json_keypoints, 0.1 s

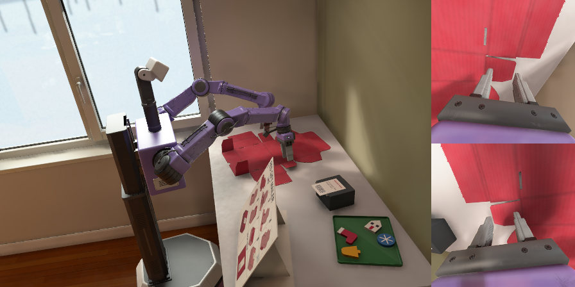R 633 -136 856, 0 -26 -97, -3 97 -26, 45. L 623 170 857, -1 26 -97, -3 96 26, 45. Base. Camera 73 -1558 1825, 14 86 -49, 96 -23 -13
{"right": {"points": [632.2, -105.1, 972.4, 633.7, -167.3, 864.7, 631.6, -104.2, 848.0]}, "left": {"points": [624.3, 139.0, 972.7, 622.2, 201.7, 865.4, 624.0, 139.0, 848.4]}, "base": [0.0, 0.0, 0.000]}

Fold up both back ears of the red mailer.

{"right": {"points": [633.2, -167.4, 965.7, 634.0, -192.4, 843.9, 631.9, -127.3, 848.0]}, "left": {"points": [621.3, 202.2, 966.2, 620.8, 227.3, 844.4, 622.8, 162.5, 848.4]}}
